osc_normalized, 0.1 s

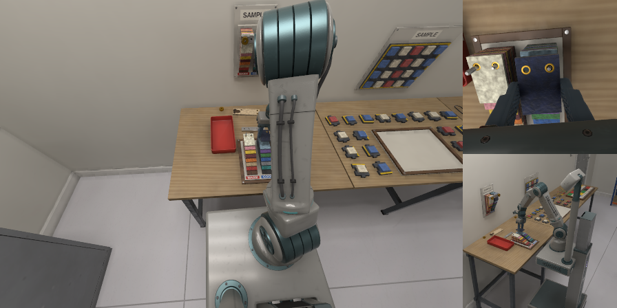R 483 -54 104, 3 8 -100, -2 -100 -8, 47. Base. Head -5 56. Camera -6 144 695, 56 -5 -83, -9 -100 0

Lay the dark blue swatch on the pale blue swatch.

[0.001, -0.001, -0.031, -0.006, -0.005, 0.000, 0.33, 0.000, 0.000, 0.000, 0.000, 0.000]
